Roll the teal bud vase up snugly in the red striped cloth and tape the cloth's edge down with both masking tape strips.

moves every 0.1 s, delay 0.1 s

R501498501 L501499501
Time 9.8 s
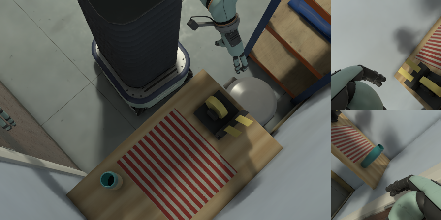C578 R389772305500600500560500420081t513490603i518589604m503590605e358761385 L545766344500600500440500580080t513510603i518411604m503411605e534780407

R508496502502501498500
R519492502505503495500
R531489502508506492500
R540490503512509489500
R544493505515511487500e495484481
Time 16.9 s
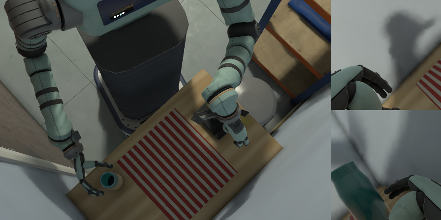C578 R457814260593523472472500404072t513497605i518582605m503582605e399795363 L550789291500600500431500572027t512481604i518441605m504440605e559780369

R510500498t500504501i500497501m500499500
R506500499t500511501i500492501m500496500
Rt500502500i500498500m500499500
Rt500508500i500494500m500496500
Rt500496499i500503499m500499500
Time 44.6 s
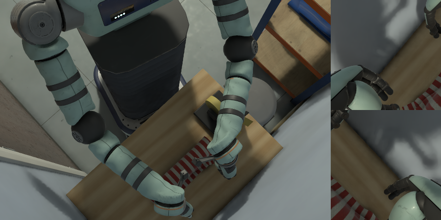C578 R511816248476591533565541436073t513497605i518583606m504582605e449767294 L544807273477594527439465571013t513473603i518447605m503447605e556766351

R490497519506503502500 L524475522505498504500t500491497i500507498m500504499e524495510
R491501517505503502500 L527480525505498505500t500501500i500499500m501500500
R492505514503502501500 L527484527505498505500t500497500i500502500m500502500
R494508511 L521492525505499503500t500506502i500496502m500498501
R495511507501500500500 L514500522503499502500
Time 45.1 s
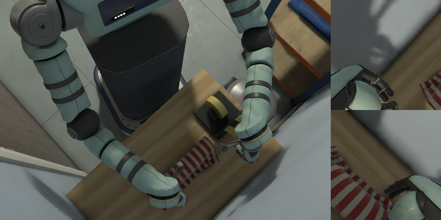C578 R507818256475588540561546436074t513496605i518583606m504583605e444773298 L557798286469589533440455566009t513471603i518450605m503449605e568766359

R497507503 L507504518t500504501
R498501502 L503506514501500500500
L501504507
L500500503
hold
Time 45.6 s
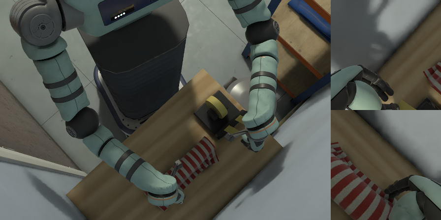C578 R506820257475588541561547436074t513496605i518583606m504583605e444774298 L560800292468588534440453565014t513474604i518447606m503447605e570769364

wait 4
R499498501
hold
hold
R498503501500501500500
R498508501t500503500i500498500m500497500
R498509501500501500500t500508500i500493500m500492500
R499509501t500512500i500489500m500488500
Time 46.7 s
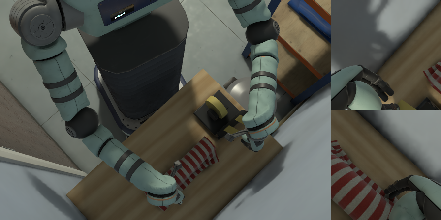C578 R505823257476588541560547436071t513498605i518582606m504581605e443775299 L560800292468588534440453565014t513474604i518447606m503447605e570769364

R499507501t500511500i500490500m500488500
R499504502t500511500i500490500m500488500
R499501502t500509500i500491500m500495500
R499500502t500499500i500497500m500495500
Ri500496500m500500499
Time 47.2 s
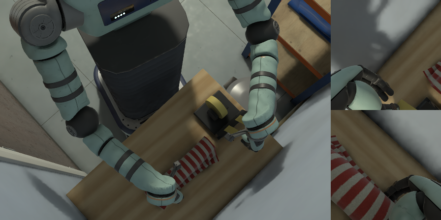C578 R505826257476588541560547435050t513506605i518569606m504569606e444775299 L560800292468588534440453565014t513474604i518447606m503447605e570769364

Rt500503500i500499500m500499500
Rt500512499i500495499m500497499
Rt501519498i500491498m500494499
Rt501521498i500489498m500493499
hold
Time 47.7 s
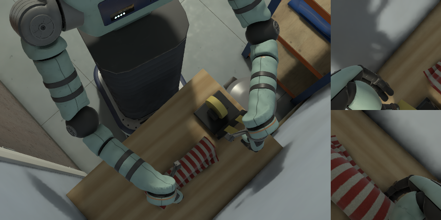C578 R505826257476588541560547435050t513506604i518568605m504568605e444775299 L560800292468588534440453565014t513474604i518447606m503447605e570769364

Ri500488499
R498499502
R497499503497500497500
R496498504494500495500
R495498506491501492500m500493499
R494498506489500490500
R494498506488500489500
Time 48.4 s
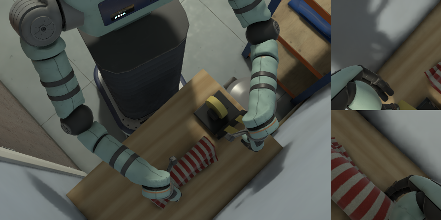C578 R504826258485594532564534431049t513506604i518568605m504568605e434781304 L560800292468588534440453565014t513474604i518447606m503447605e570769364

R494499506488500489500e473513513
R495500506489500490500t501521498
R495500506489500489500
R494501506488500489500
R495501506489500490500
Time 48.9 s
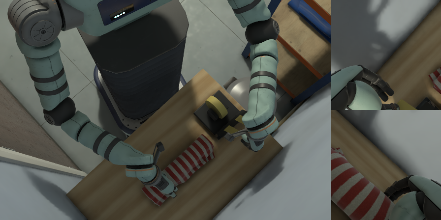C578 R502825260507599508568501426049t513506604i518568605m504568605e420788313 L560800292468588534440453565014t513474604i518447606m503447605e570769364

R496501505491500491500
R496502504492500493500t501520498
R498502502495500496500t501513500i500495500m500498500
Rt500500501i500506501m500507500 L500499500
R501502500t500491500i500514500m500514500
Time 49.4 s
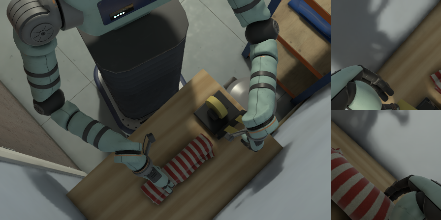C578 R501825261517599496567486427050t513506605i518569606m504569605e415791318 L560800292468588534440453565014t513474604i518447606m503447605e570769364

R501500499t500488499i500514499m500514499
R500495499t500489499
R499493500501500501500t500495500m500503500 L499498502
R501491500505500504500t500499500i500501500
R503490499509500508500
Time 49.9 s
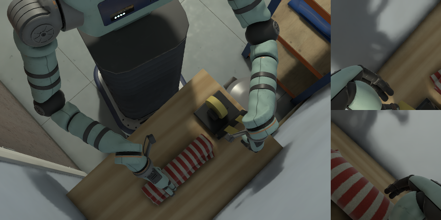C578 R501825261515599498567489427075t513495604i518583605m504583605e417790316 L560800292468588534440453565014t513474604i518447606m503447605e570769364

R503491498512500511500i500499500
R502491497512500512500
R502491498512500511500
R502493499512500511500
R502496500512500511500
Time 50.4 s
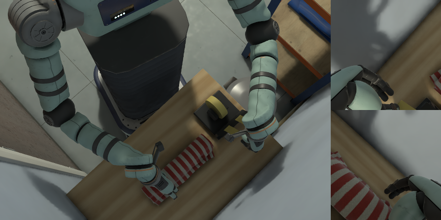C578 R502821260495598521567518428074t513496604i518582605m504583605e428784306 L560800292468588534440453565014t513474604i518447606m503447605e570769364

R501499500511500510500
R500499500506500506500
hold
R499499501500500500500
R499499502
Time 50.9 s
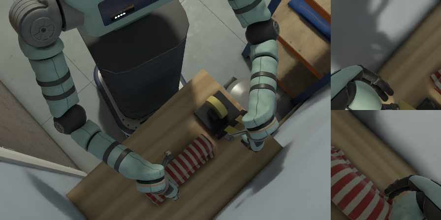C578 R502820260484593533563535431074t513496604i518582605m504583605e433780302 L560800292468588534440453565014t513474604i518447606m503447605e570769364

hold
hold
R501503500503500503500 L497503503
R502507499506500506500t500503500i500496500m500498500 L495506505
R502509499506500506500t500509500i500491500m500492500 L494508506
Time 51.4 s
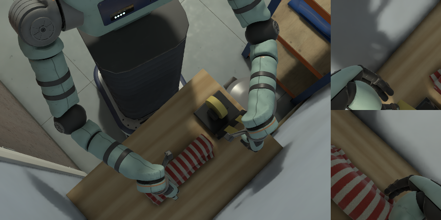C578 R502822260481591536562539432074t513496604i518582605m504583605e437779301 L559802293468588534440453565014t513474604i518447606m503447605e570770365

R501509500505500504500t500512500i500487500m500488500 L495508506t500497500i500504500m500503500
R500507500t500512500i500487500m500488500 L496505505t500495500i500506500m500505500
R499504501500500501500t500512500i500489500m500488500 L496503504i500506500
R498502502t500505500i500495500m500495500 L497501503t500496500i500507500m500505500
Rt499500500i500495500m500495500 Lt500496500i500506499m500505500
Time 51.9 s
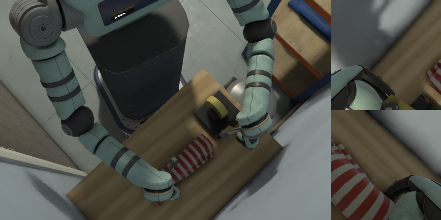C578 R503826260476588541560547435050t513506604i518568605m504569606e440777300 L557805295468588534440453565005t513470604i518453606m503451605e569772367

Rt500504500i500497500m500498499 Lt500496500i500505499m500505500
R499500502t500512500i500493500m500496499 Lt500496500i500506498m500505500
Rt500521499i499490499m500495499 Lt500495500m500505500
Rt500522498i499489498m500494499 Lt500495500i500505499m500505500
Lt500494500m500505500
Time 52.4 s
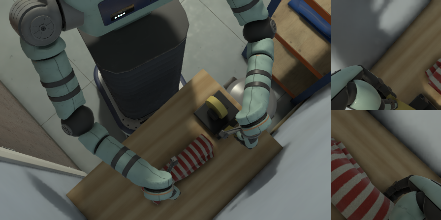C578 R503826260476588541560547435050t513505605i518567605m504568605e440777300 L557806295468588534440453565000t513467605i518457606m503458606e569772367

Rt501521498 Lt500493499
Lt500488497i498506498m501504498
Lt501479493i498511495m501506496
Lt502474490i497515493m501508495
R497500503497500497500 L499497501
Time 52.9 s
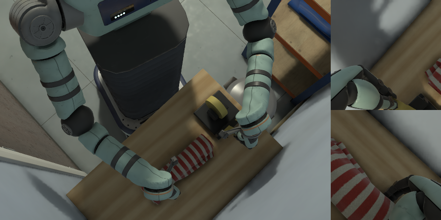C578 R503826260476588541560547435050t513505605i517567605m503568605e440777300 L557806295468588534440453565000t513466606i520458606m504460606e569772367

R495499505494500494500 L498494502i495514493
R494499506491500491500 L497492502i496515493
R493499506488500489500 L497489502
R493500507487500488500 L497486502
R493500507487500488500 L498484502
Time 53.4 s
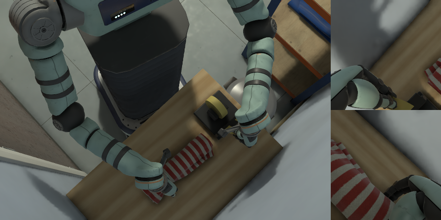C578 R501825261489596526565527429049t513505605i517567605m503568605e427785307 L556803296468588534440453565000t512465606i518457606m504460606e570772367

R493500507487500488500 L498484502
R494501507486500487500 L498483501
R494501507486500488500 L496480498
R493501506487500488500 L493478494
R494502506487500487500 L480484489500500501500e500484483
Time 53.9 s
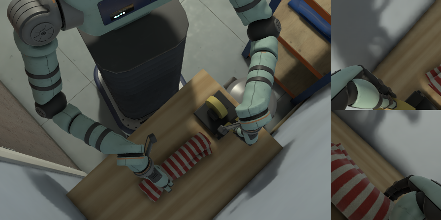C578 R499825264512599501567493426049t513506605i517567605m504568605e413791319 L554794296468589534440454565000t512465606i518457606m504460606e572766363

R494502506487500488500i500488499 L464493486500499502500
R494503506487500488500 L457499485500499502500
R494504506486500488500 L455501484500500502500
R494504506486500488500 L455505484
R494504506486500488500 L456508485500499501500e476494482
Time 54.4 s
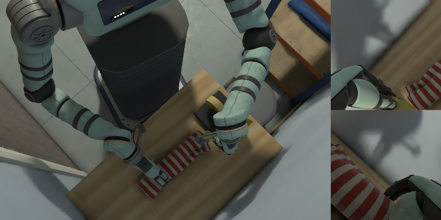C578 R497825266534591477562460433049t513506605i518568605m504568605e405795332 L533792287466587534441452564000t512465606i518457606m504460606e562762352

R494504506487500488500 L457510486499499502500e481488482
R495505506487500488500 L458512486e478490483
R496505505488500490500 L458513486
R496504504491500492500 L459512486499500502500
R498503502495500495500 L468514489
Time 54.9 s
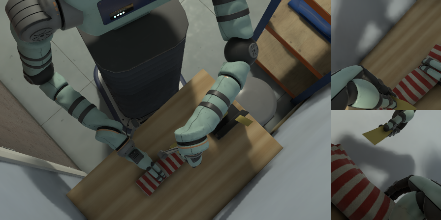C578 R495826268552574458551433445049t513508604i518569605m504570606e405797345 L509799279464587534441451564000t512465606i518457606m504460606e547758343

L480517492e481498495
L491519495e491497497
L499520498e497500499
L502513500
L502503500
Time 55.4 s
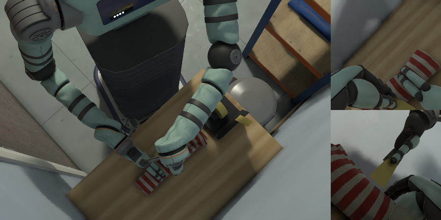C578 R494826268555571456548430447049t513508604i518569605m504570606e405797346 L502809275463587534441450564000t512465606i518457606m504460606e541757341

L501499500
hold
hold
L504500497
L508502493e499493496
L510505490e499489494
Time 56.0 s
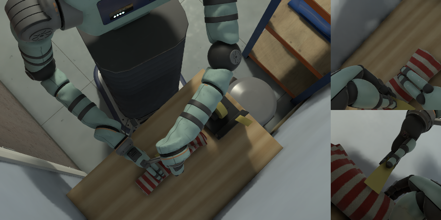C578 R494826268555571456548430447049t513508604i518569605m504570606e405797346 L503810274463587533442450564000t512465606i518457606m504460606e541756340

L511507489e498488493
L510508489496500497500e499492495
L509510491492500493500e500498499
R500502501 L507512494491500492500
L504512497491500492500
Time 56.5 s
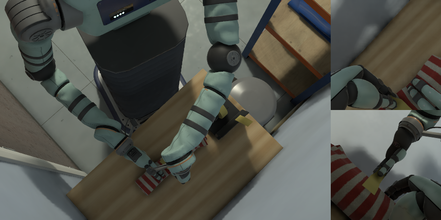C578 R494826268555571456549430447049t513508604i518569605m504570606e405797346 L508816268469591527439459567000t512465606i518457606m504460606e540753339

L502511499491500492500
L500510501492500493500
L499507503495500496500
L498503503496500497500
L498503504496500497500
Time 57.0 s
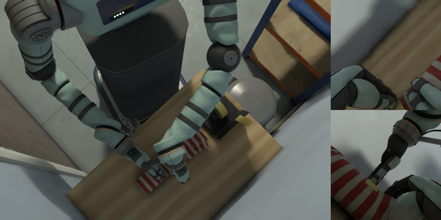C578 R494826268555571456548430447049t514508605i518570605m503570606e405797346 L509821268480597515435476572000t512465606i518457606m504460606e541756341

L498505504497500497500t503476491
L499506502498500498500t502486495i499508497m500501498
L501506501t501506500i500490501m499486501
L501506500t501519500i500479501m500477500
L502506500t501526499i499475499m500473500
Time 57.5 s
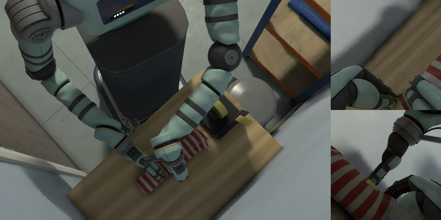C578 R494826268555571456548430447049t513508605i518570606m503570606e405797346 L509821268484598510434481573000t513465605i518454606m503454606e541757341

L502504499t500531498i499476497m501479497
L501503500t500531497m501486497
L500502500t501528497i500496499m500496499
Rt503519498 L500502500t501524498i500502501m500501501
L499502500t501519498
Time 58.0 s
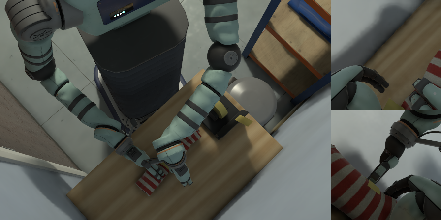C578 R494826269555571456549430447050t509507604i518569605m504571606e405797346 L510822266484598510434481573049t512490602i517429604m504429604e541757341

L500502500t501514500
L500502500t502510499
L500502499501500500500t501506500e498495497
L502499497504500503500t501503500e497489493
L504494495507500507500
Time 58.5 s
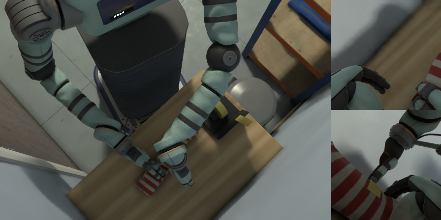C578 R494826269555571456549430448050t508507604i518568605m504571606e405797346 L511823265483598512434479573056t513500601i517431605m504431605e540754339

L500488500509500509500t501500500e499485493
L494487508510500509500t499492502
L490492513t499490503
L489499514500500500500t499490503
L494503509497500497500
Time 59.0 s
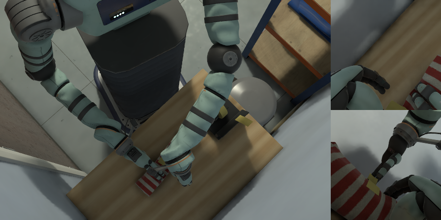C578 R494826268555571456549430447050t510507604i518569605m504571606e405797346 L508819268471593524438462569051t513495604i517431605m504431605e542751338

L499506502495500495500
L500506500494500495500
L501505500495500496500
L501503500497500498500
Lt500496500
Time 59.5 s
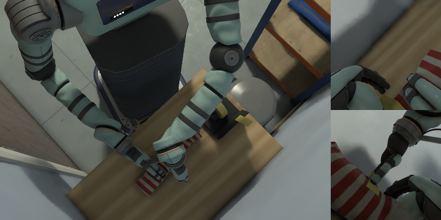C578 R494826269555571456548430447050t510508604i518569605m504571606e405797346 L508821269478596517435473571050t513494605i517431605m504431605e542753339

L503500498502500501500t500495500
L506497495504500503500t500494500
L506500494501500501500t500494500
L505504495496500497500t500497500
L503503498495500496500t500499500
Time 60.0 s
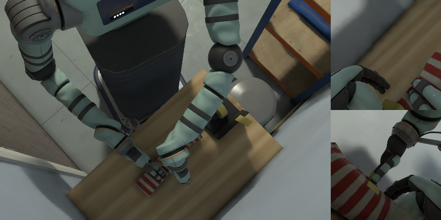C578 R494826268555571456549430447049t511508604i518569605m504571606e405797346 L509822267477595519436471571047t512491605i517431605m504431605e540752338

L502503500
L505503496500500500500
L508501492501500501500t501493500e494494496
L508502492498500498500e495492496
L506504494495500495500t500496500e496496498
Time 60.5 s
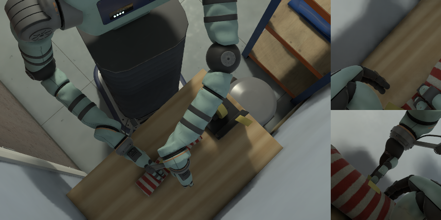C578 R494826268555571456548430447049t511508604i518569605m504571606e405797346 L512822264478596517436473571046t513490605i517431605m504431605e539750337

L504504497492500493500t500501500
L503504499490500492500
L501504501491500492500
L499503502493500493500
L501500499498500498500
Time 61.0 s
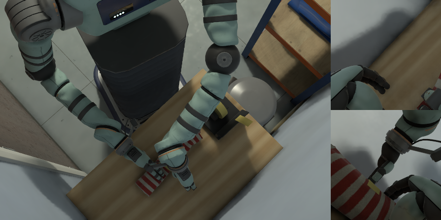C578 R494826268555571456548430447049t511508604i518569605m504571606e405797346 L514825262492600502433493574045t513489604i517431605m504431605e539752338

L505497495503500503500
L505496496503500504500
hold
hold
hold
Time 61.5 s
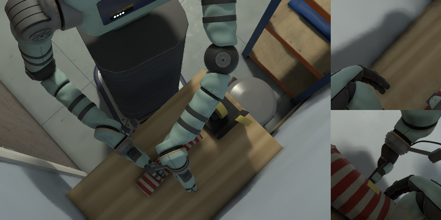C578 R494826268555571456548430447049t511508604i518569605m504571606e405797346 L515825261489599504433490574045t513490604i517431605m504431605e538751337

hold
R501501500t503516499i500488499m500492499 L504486503502500501500t500495500i501505500m500505500
R502500499t502506501i500497501m500499500 L509473505503500501500t500489500i501511500m500511500
R502499499t502494501i500509501m500508500 L514464507504500502500t500488500i500512500m500512500
R502497499t501488500i500513500m500512500 L519460510505500503500t500489500i500511500m500512500e535476501
R501495500t501486499i499513498m500512499 L526465515505500504500t500498499i500502499m500501499
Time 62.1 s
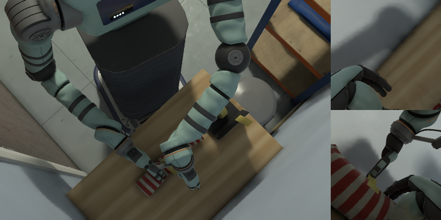C578 R495826268554572456549431447055t512506605i518573607m504574606e405797345 L519813263487599509434485573026t513480605i518442605m504441605e551743337

R499492503t500491499i500507499m500506500 L532473520506500505500t500492498i500506499m500503499
R496490505t500494499 L538481524507500505500t500498500i500502500m500502500
R496488505500500501500t500498500 L542486526508500505500t500496500i500503500m500503500
R501488505504499505500t501500500m500499500 L543489527508500505500t501492498i500506498m500504499
R506490504509497509500t500501500 L543490527508500505500t500501500i499500500m499500500
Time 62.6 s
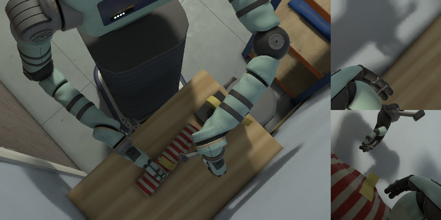C578 R494822269553573457550432446076t512494604i518583606m504583606e402796345 L539802275478596520436471571014t513474604i518447605m504446605e574737347

R508492503512497512500 L543489526508500505500t500496499i500503500m500502500
R508492503512497512500t500501500 L542490526508500505500t499504502i500497502m500499501
R508492504511497512500 L539493526507500505500t500497500i500501500m500501500
R507493504511497512500 L534496525506500504500t500503501i500498500m500499500
R507495503511497512500 L525500525504500502500
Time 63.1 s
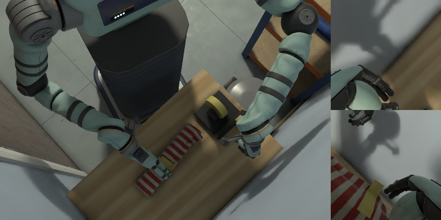C578 R498818271537590477565457438074t513496605i518583606m504582606e402793329 L561797289469590532439456566011t513472604i518449605m504447605e588734361

R507497503512497512500 L517505524502500501500
R507498503512497512500 L512506520
R507499503511497513500 L508505515
R507500502511497513500 L504503509
R506500502511497511500
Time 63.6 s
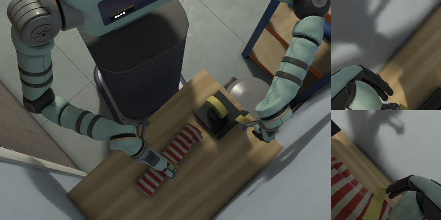C578 R502818273512599502576492436074t513496605i518583606m504582606e411789315 L569800300468588534440453565014t513474604i518447605m504447605e594735370

R503499502507498506500
hold
R499498501
hold
Rt500497500i500503500m500504500 L499498501
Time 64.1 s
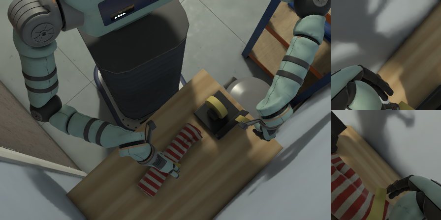C578 R502818274507599508578500437074t513496605i518583606m504582606e414788313 L569800300468588535440453564014t513474604i518447605m504447605e594735370

R500499497
R500498494
R499498493t500499500
R499496494t500503500i500498500m500498499
R499491497498500499500t500503501i500499500m500500499
